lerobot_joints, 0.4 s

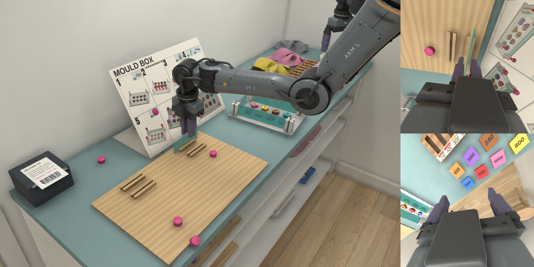R joints 36 -4 -7 67 3 -103 5, 619 -169 197, 0 0 -100, 0 -100 0, 94. L joints 16 11 34 70 9 -90 74, 440 550 62, 0 -1 -100, 87 49 0, 18. Torso joints 650. Base. Camera -388 844 655, 76 -31 -57, -37 -93 1
{"right_j1.pos": 35.8, "right_j2.pos": -4.3, "right_j3.pos": -7.0, "right_j4.pos": 66.6, "right_j5.pos": 2.8, "right_j6.pos": -102.7, "right_j7.pos": 5.4, "right_grip.pos": 100, "left_j1.pos": 16.2, "left_j2.pos": 11.2, "left_j3.pos": 34.5, "left_j4.pos": 70.0, "left_j5.pos": 8.8, "left_j6.pos": -89.9, "left_j7.pos": 74.4, "left_grip.pos": 19, "t1.pos": 650.4, "forward.pos": 0.0, "left.pos": 0.0, "turn_left.pos": 0.0}

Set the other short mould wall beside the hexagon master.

{"right_j1.pos": 35.9, "right_j2.pos": -4.3, "right_j3.pos": -7.0, "right_j4.pos": 66.5, "right_j5.pos": 2.8, "right_j6.pos": -102.6, "right_j7.pos": 5.4, "right_grip.pos": 100, "left_j1.pos": 16.4, "left_j2.pos": 11.1, "left_j3.pos": 34.5, "left_j4.pos": 67.0, "left_j5.pos": 8.9, "left_j6.pos": -86.6, "left_j7.pos": 74.3, "left_grip.pos": 0, "t1.pos": 650.4, "forward.pos": 0.0, "left.pos": 0.1, "turn_left.pos": 0.0}
